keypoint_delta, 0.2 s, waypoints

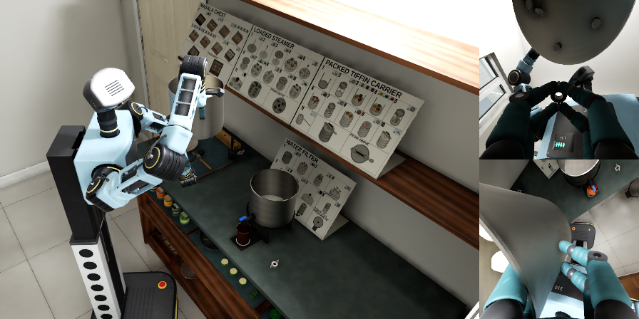R -116 706 1130, -2 95 30, 7 30 -95, 0, tips 19 -7 129, 19 7 131, -19 8 130, -19 -5 130. L -209 911 1175, -13 -92 -37, -62 -22 76, 0, tips 18 6 130, 19 -8 131, -19 -8 130, -19 7 130. Base. Camera 1317, 3 62 78, 100 -5 0

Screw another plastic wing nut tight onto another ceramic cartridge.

R500497494498496509498498510t500525483i500459465m500460467r500539465 L487474454528484577521477571t500486492i500523487m500521488r500479488 B500500500
